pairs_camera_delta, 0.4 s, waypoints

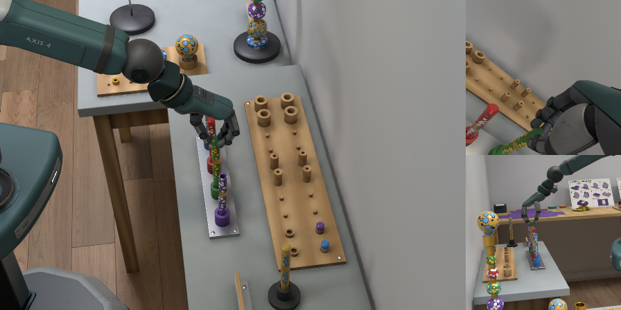R -35 -31 1467, 3 68 73, 100 -3 -1, 8, tips 15 36 124, 24 58 125, 7 58 125. Base. Camera 1210, -2 -68 -73

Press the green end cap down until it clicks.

position x=-1 y=+8 z=+6 rotation rx=+0.1 ry=+0.0 rz=+0.0 grip=-8 thumb thumb_x=+1 thumb_y=+10 thumb_z=-3 index index_x=-1 index_y=-5 index_z=-2 middle middle_x=-1 middle_y=-5 middle_z=-2 | base forward=+0 left=+0 turn_left=+0.0
